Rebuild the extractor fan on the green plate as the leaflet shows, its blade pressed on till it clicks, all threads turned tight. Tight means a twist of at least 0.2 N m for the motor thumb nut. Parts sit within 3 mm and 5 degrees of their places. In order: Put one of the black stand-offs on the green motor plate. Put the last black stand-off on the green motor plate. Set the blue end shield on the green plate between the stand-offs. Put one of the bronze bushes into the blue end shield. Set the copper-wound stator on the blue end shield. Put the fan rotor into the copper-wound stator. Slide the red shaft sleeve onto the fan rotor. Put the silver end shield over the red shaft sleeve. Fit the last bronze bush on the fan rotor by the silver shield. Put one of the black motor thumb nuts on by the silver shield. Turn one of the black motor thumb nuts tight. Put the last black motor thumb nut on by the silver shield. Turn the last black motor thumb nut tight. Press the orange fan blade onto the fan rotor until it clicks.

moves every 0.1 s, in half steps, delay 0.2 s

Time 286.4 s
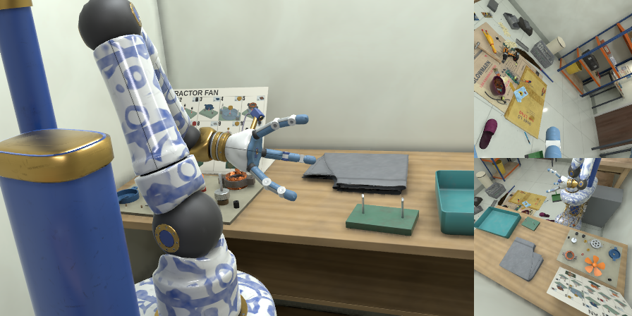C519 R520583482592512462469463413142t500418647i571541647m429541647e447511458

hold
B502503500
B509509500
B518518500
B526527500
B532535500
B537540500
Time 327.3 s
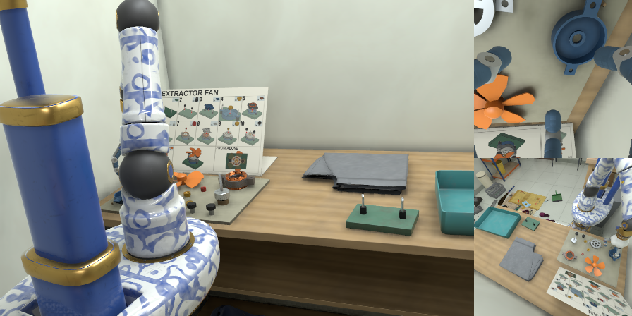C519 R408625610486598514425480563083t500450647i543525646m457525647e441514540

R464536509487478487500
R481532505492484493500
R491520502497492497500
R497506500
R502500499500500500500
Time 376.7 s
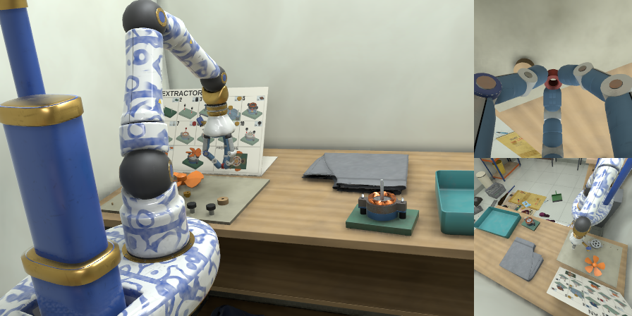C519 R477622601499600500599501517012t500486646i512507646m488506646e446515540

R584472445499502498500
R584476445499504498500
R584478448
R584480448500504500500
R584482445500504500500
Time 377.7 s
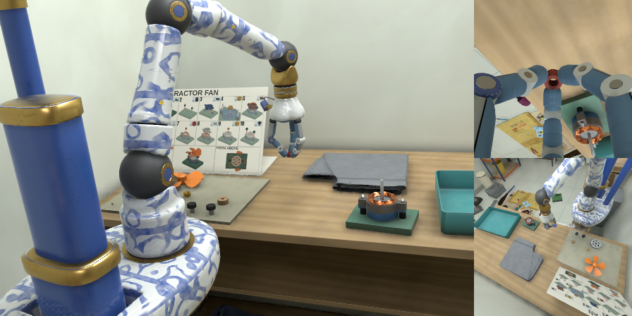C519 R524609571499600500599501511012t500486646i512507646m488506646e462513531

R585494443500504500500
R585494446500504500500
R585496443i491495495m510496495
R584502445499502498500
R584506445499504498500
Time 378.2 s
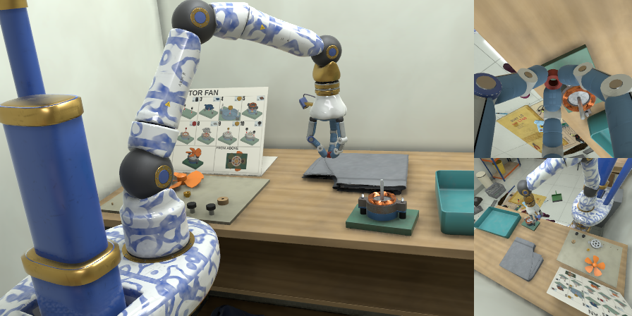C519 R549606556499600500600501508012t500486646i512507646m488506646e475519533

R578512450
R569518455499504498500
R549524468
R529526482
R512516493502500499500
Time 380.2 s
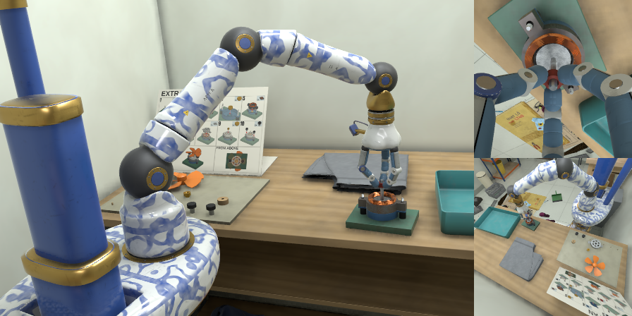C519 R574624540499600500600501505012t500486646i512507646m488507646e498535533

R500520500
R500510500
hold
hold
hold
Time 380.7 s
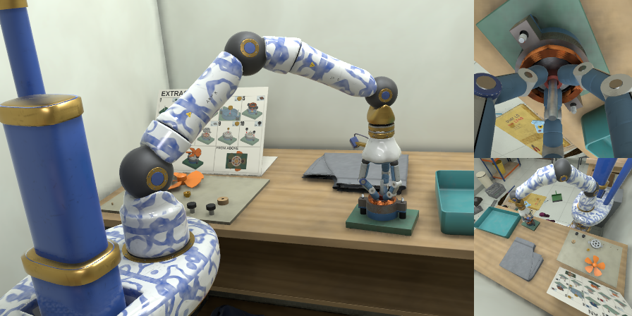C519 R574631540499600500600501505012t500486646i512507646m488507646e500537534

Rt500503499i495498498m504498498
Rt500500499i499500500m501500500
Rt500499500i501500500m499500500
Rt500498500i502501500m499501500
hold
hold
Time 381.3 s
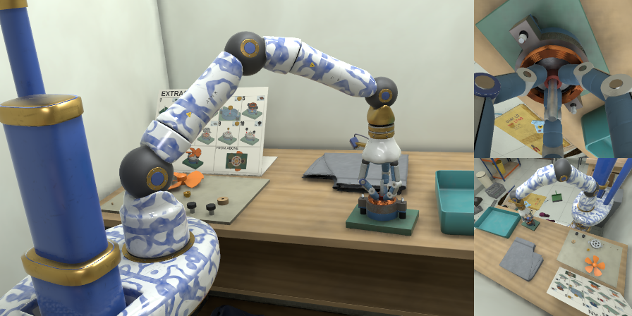C519 R574631540499600500600501505014t500485646i513507646m487507646e500537534

R500486500
R500462500
R493442501497498497500t500495500i505503500m495503500
R481432505497494493500t500489500i510506500m489506500
R463438515496490485500t500484501i515509501m485509501
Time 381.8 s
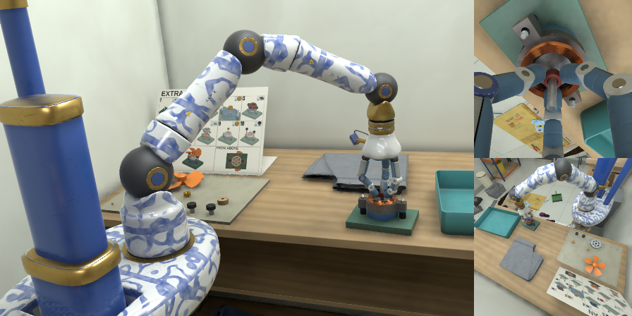C519 R574627540500600500600500505016t500483646i514508646m486508646e499536533

R445456521491488476500t500482501i517510501m483510501
R432472527487486472500t500481500i517510500m483510500
R427480528486484470500t500483500i516509500m484509500
R429486527486484470500
R429490527484486471500t500494500
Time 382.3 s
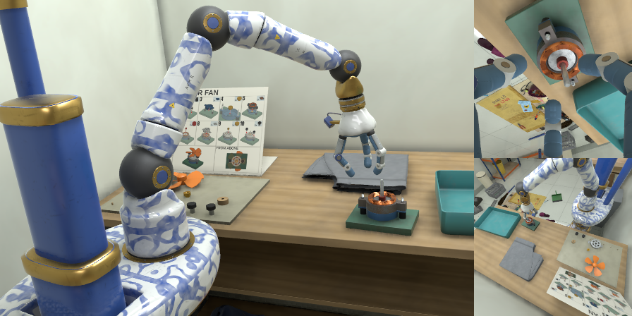C519 R563614544518598494598483514059t500462647i533519647m468519647e478520534

R427492528484486471500
R426496529483486473500e411486505
R423496532482486471500
R420498534480486472500
R414500537479486474500
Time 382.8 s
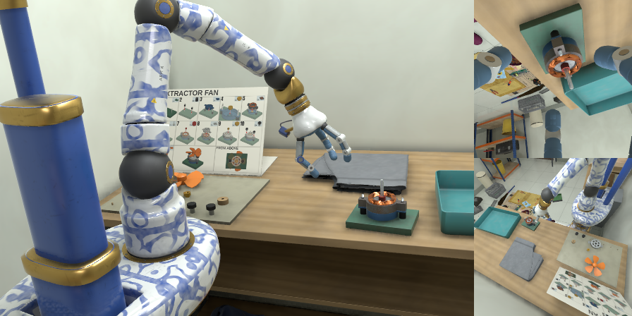C519 R544610551546588486586460532083t500450647i543525647m457525647e452511532

R409500538477486475500
R403500540477484478500
R399502541478484482500
R398504539478486489500
R398506539479486494500
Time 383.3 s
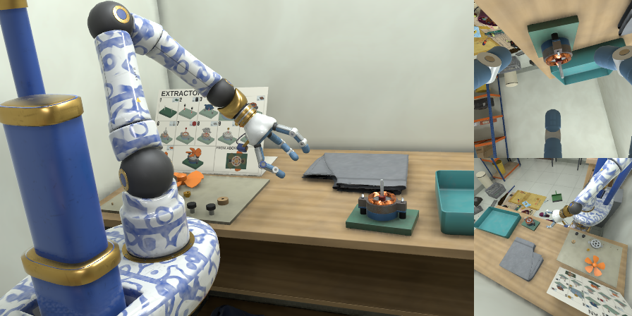C519 R520609560569569478568449552083t500450647i543525647m457525647e425515537

R399508541483486501500
R399508541484486508500
R401510539484486515500
R401512539488486523500
R401514539491486528500
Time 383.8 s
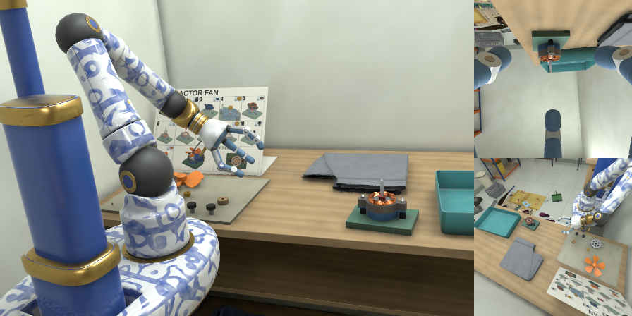C519 R492611570575562477557456569083t500450647i543525647m457525647e410518534

R404516537494486531500
R411516536495486535500
R417516534497486538500
R424518531500486538500
R427520528502486537500
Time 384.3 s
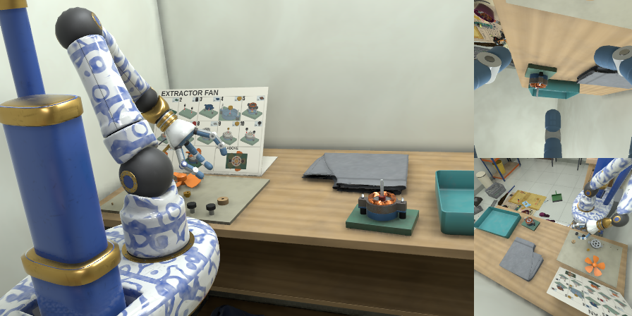C519 R465615579561577481555476580083t500450647i543525647m457525647e413515530

R430520528503486536500
R432522527505486537500
R436526526506486539500
R439528526507484538500
R442534524508484535500
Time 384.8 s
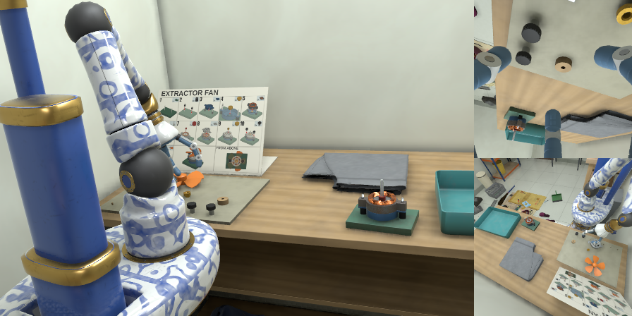C519 R445621587536593488549492587083t500450647i543525647m457525647e419513529

R445544521508484535500
R458546518508486532500
R476542512507488525500
R489530506505492516500
R495512504
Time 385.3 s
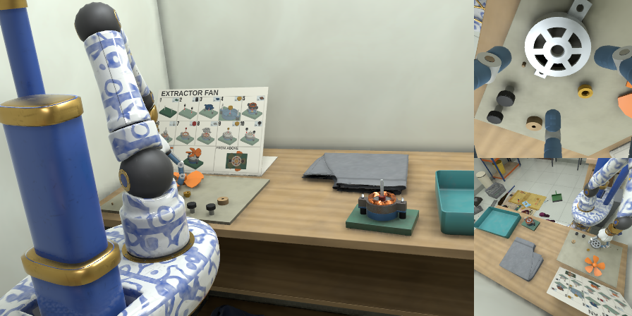C519 R429633592507600497537500593083t500450647i543525647m457525647e422514534

hold
hold
hold
hold
R502514496
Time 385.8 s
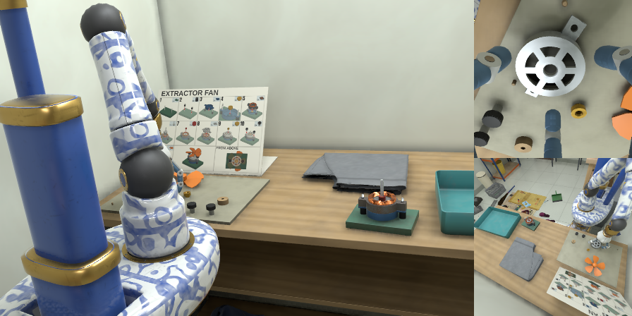C519 R428637593500600499534501594083t500450647i543525647m457525647e424515537

R505528493t500503500i497499500m502499500
R505530496t500509500i493496500m507496500e490512519
R502526499t500502500i497499500m503499500
R499516498t500507499i490494498m510494498
Rt500500499i497498500m501500500
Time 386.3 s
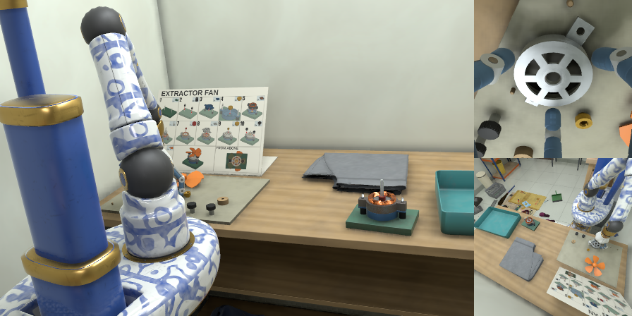C519 R428642592500600499534501594075t500455647i540523647m460523647e423517540

Rt500501500i499499500m502499500
Rt500507499i491495498m509495498
Rt500515498i482490496m518489496
Rt500518496i478488493m522487493
R500496500i479488494
R504482499
R510464497
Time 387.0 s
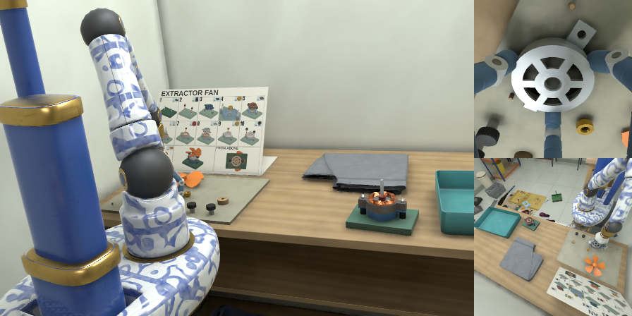C519 R428643592500600499534501594069t500457646i537521646m463521646e422518541

R528448490500502500500
R549442481
R569444474500502500500
R580450471500502500500
R587458468
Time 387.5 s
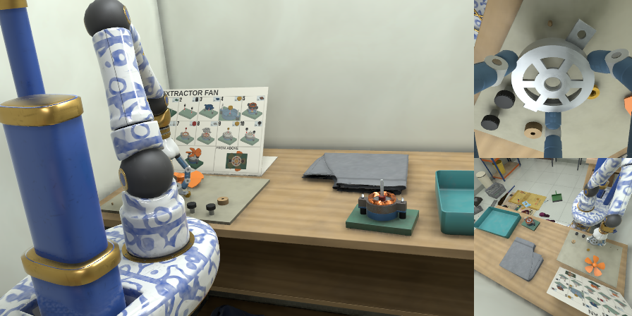C519 R437631589500600500535500594069t500457646i537521646m463521646e428512533

R590464465499502498500
R592468464499504498500
R593470466
R594474467499502498500
R596476466499502498500
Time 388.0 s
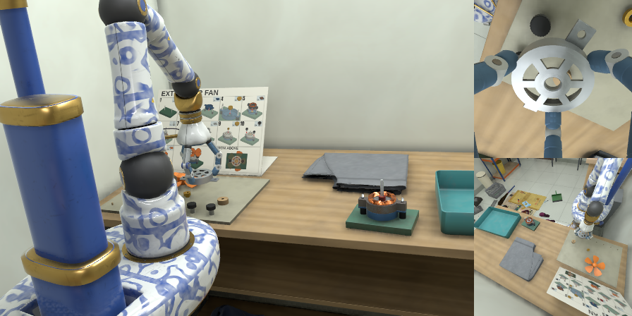C519 R461620580500600500537500593069t500457646i537521646m463521646e439507521

R595478464499504498500
R595480464
R596482466499502498500
R596484466
R595486464499502498500e512510534
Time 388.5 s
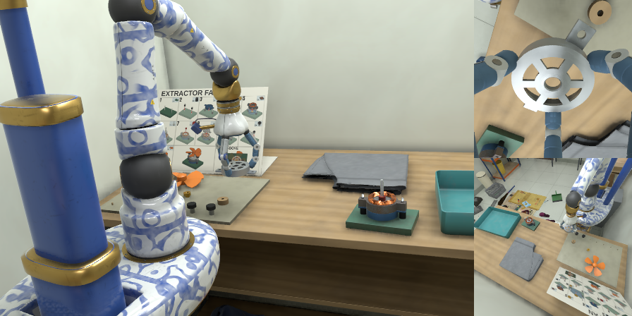C519 R488614571500600500539500592069t500457646i537521646m463521646e445506517

R596486463499504498500
R596488466499504498500
R598490465
R595490464499502498500
R595492464
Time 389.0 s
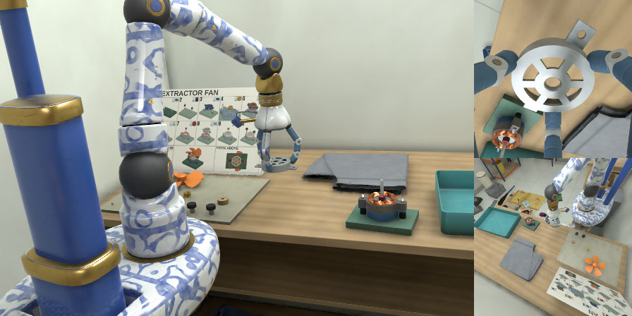C519 R515611562499600500541501591069t500457646i537521646m463521646e450509526

R595494464500502500500
R598494465500504500500
R598496465500504497500
R596498463
R595502464500502497500
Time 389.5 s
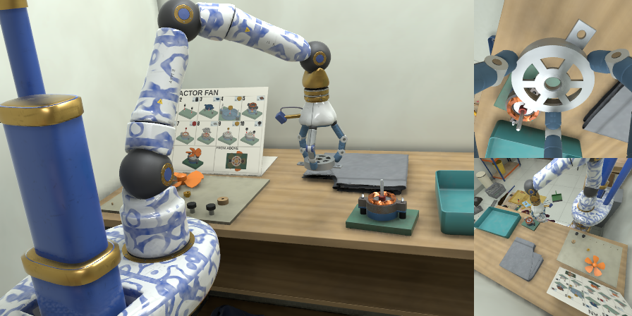C519 R542609552499600499543501590069t500457646i537521646m463521646e466516536

R595506464499504498500e576548511
R590510468e575552506
R578516473e566548498
R553520480502502499500
R532522489
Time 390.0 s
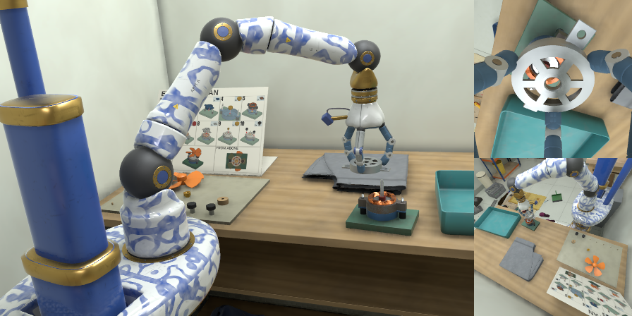C519 R568611543499600499545501589069t500457646i537521646m463521646e487529539

R515514496
R504504499500500497500
hold
hold
R500498500
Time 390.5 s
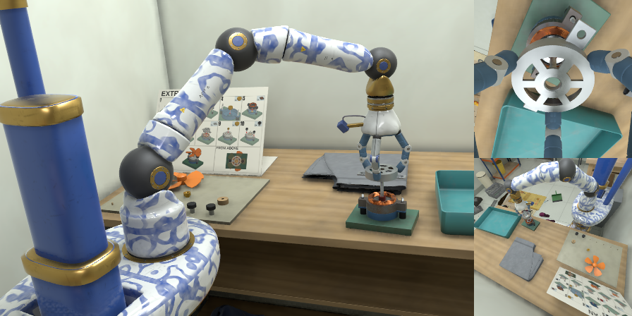C519 R574615540500600500545500589069t500457646i537521646m463521646e495535538

hold
R500496500
hold
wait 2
R502520499
R502540496
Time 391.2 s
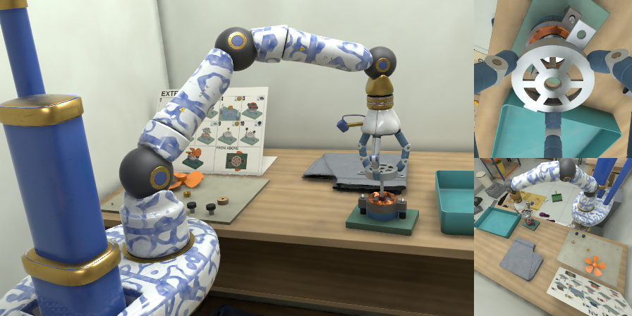C519 R574614540500600500545500589069t500457646i537521646m463521646e495535538

R502548499500502500500
R500546500
R500536500
R500526500
R500516500
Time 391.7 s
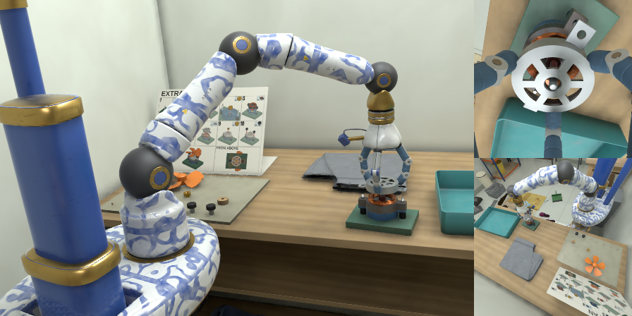C519 R575624540500600500546500589069t500457646i537521646m463521646e497538539

R500512500i479489494m521487494
R500510500
R500512500
hold
hold
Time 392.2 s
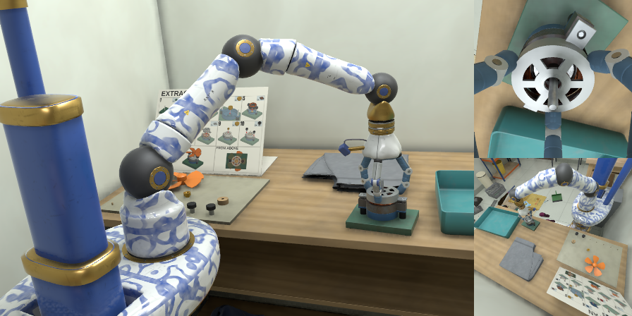C519 R575629540500600499546500589069t500457646i537521646m463521646e498540540

hold
Rt500509499i489494498m511493498
Rt500499500i500500501m501500500
Ri501500500m499500500
Rt500499500i501501500m499501500
Rt500499500i501501500m499501500
Rt500498500i502501500m498501500
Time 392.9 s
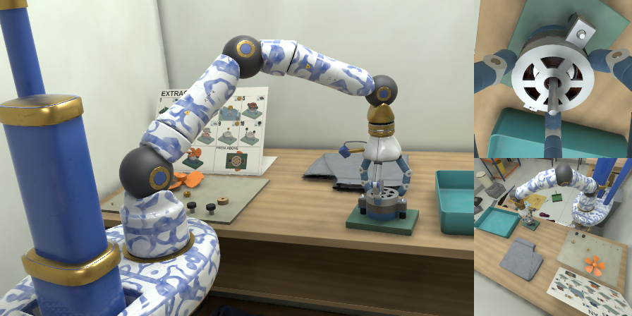C519 R575630540500600500546500589072t500455646i538522647m462522647e498540540

Rt500498500
hold
R500488500i501501500
R500464500
R491444502503498500500t500506500i495497500m505497500
R481434508508498504500t500511500i490494500m510494500e477470488
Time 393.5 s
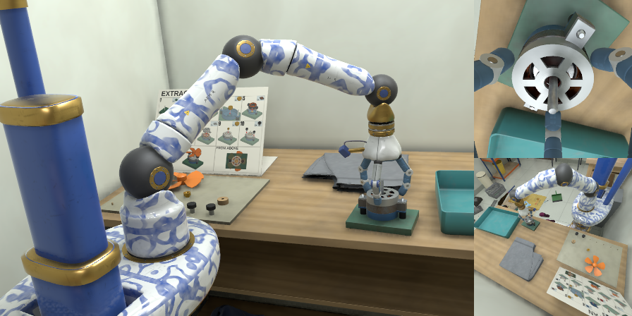C519 R575629540500600500546500589077t500453646i540523647m460523646e498540540

R467440516518498509500t500512500i490494500m510494500e478468482
R451458525527498514500t500512500i489494500m510494500
R440474528531498516500t500512500i489494500m510494500
R437482528534496516500t500512500i490494500m510494500
R436486529534496516500t500504499i495497498m506497498
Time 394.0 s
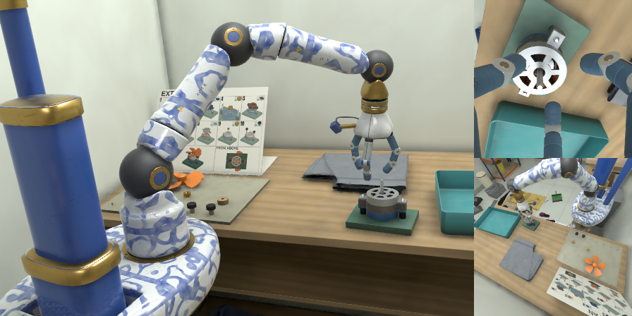C519 R567614544494599512545492589054t500465647i530517647m470518647e492531535

R437490530534496516500t500501500i499499500m501499500
R434494533534496516500t500501500i499499500m501499500
R430496534534496516500t500508498i491495497m508495497
R425496535534496516500t500501500i499500500m501500500e483482483
R421498539534496516500t500502499i497498499m503498499e483484488
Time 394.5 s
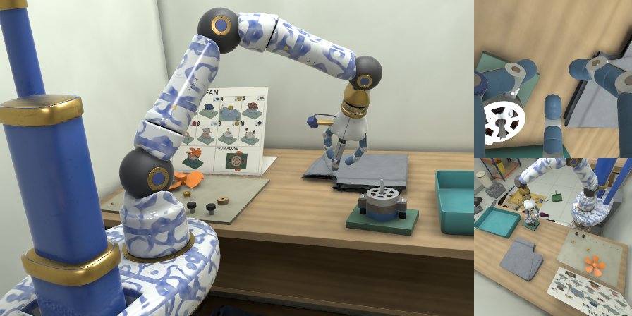C519 R549610553480589541545471585035t500474646i522513646m478513646e487523527

R416500542533496515500t500507498i492495497m509495497
R410502545530496512500t500501500i499500500m501500500
R407504547526496510500t500505498i493496497m506496497
R405506548521496506500t500495502i506504503m494504503
R405508548513496503500m495503503
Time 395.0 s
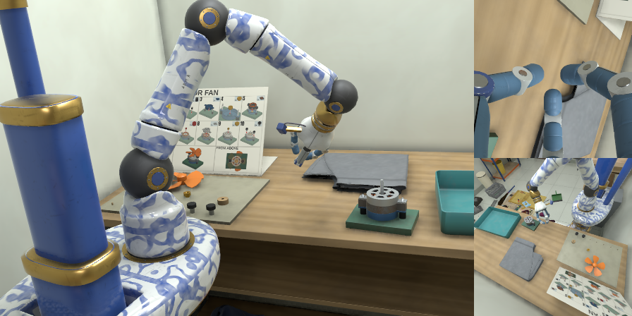C519 R526609564468569565547452574017t500482644i514508644m486508644e481517522

R404508547506496501500t500495502
R404510547500496497500
R407512547494496492500
R407512547486496489500
R408514549479496486500
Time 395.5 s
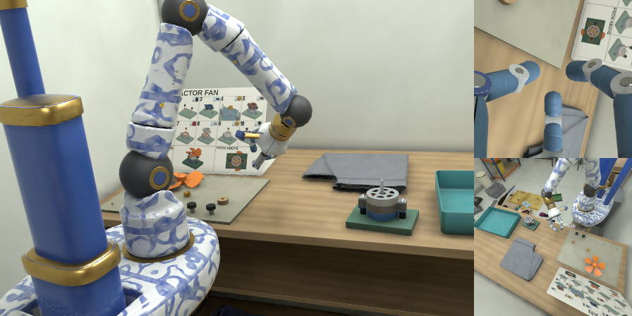C519 R500611578465562570546446570029t500477646i519511647m481511647e469512520

R413516548475496485500
R418516546472498481500
R423516542469498481500
R431518538469496481500
R437520536471496483500
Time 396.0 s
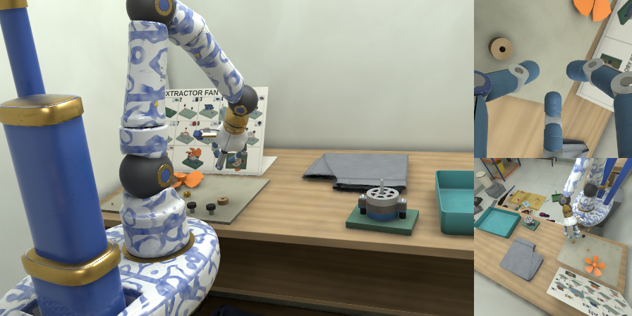C519 R475616590473579555537456582029t500477646i520512647m481511647e453507516

R438522535469498484500
R441526535469500484500
R444530535469500484500
R448536532469498484500e464526576
R455546527471498483500
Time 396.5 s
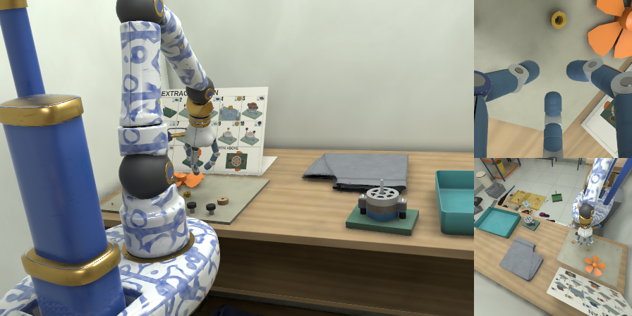C519 R456623599486595527528477593029t500477646i520512647m481511647e447508524

R464548522475498485500
R477544513481498490500
R491530505488498494500
R498512501
hold
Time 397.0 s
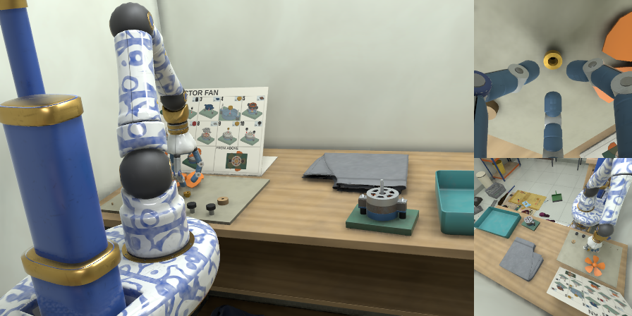C519 R445635605499600502524499597029t500477646i520512647m481511647e438517544

hold
R502514499
R500530500t500502500i498498500m503498500
R500532500t500505500i496497500m505497500
R500526500i496497500
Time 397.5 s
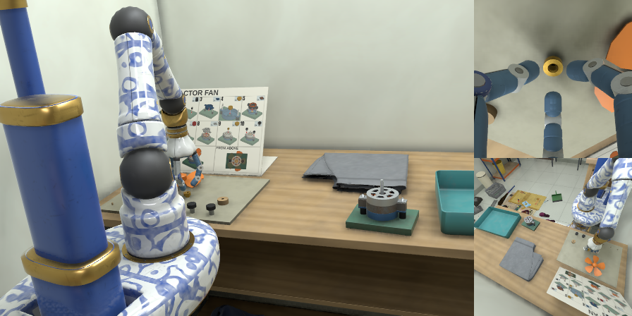C519 R445638605500600500523500597029t500477646i520512647m481511647e437519547

R500514500t500505500i495498500m505497500
Rt500505500i496498500
Rt500503498i495497497m505497497
Rt500506496i490494494m510494494
Rt500509495i486492492m514492491
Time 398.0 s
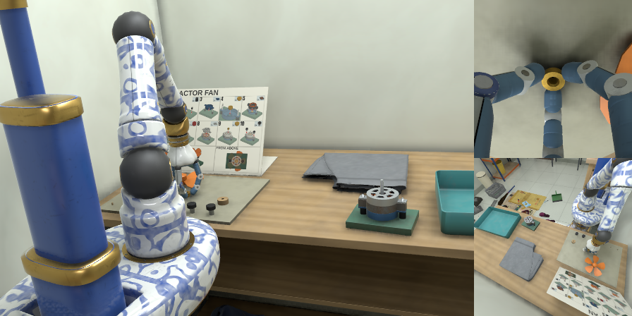C519 R445644605500600500523500597019t500483647i516509647m485509647e437521550

R500500500i487493493m513493493
hold
Rm512493494
R502488499
R506470498500502500500
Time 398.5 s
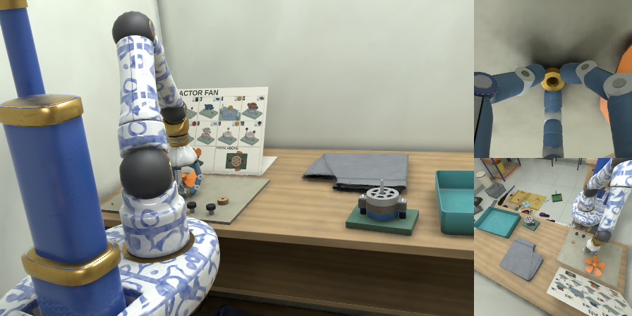C519 R445644605500600500523500597016t500483646i515508646m487508646e437521550

R518454490
R535440482500502500500
R554436471500504500500
R569440462499506498500
R578448457497506500500
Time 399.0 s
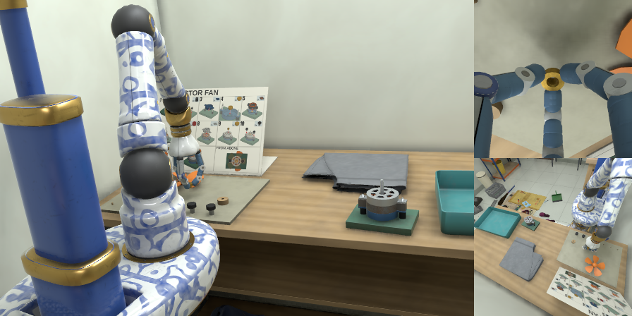C519 R449634603500600500524500597016t500483646i514508646m487508646e439516544

R586454456
R587460455500504500500
R589466454499506498500
R589470454497506500500
R589472454
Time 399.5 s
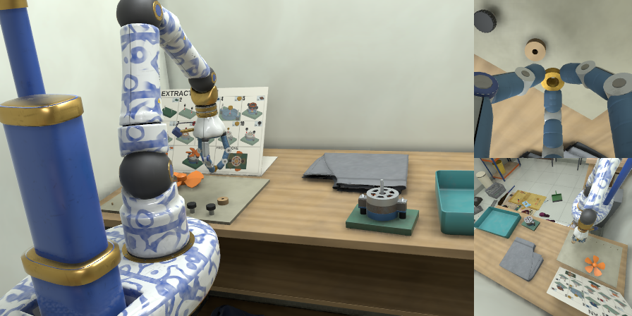C519 R471620592500600500529500596016t500483646i514508646m487508646e446510530

R590474452499504498500
R590476452499506498500
R590478452499506498500
R590482452499504498500
R591484454500504500500
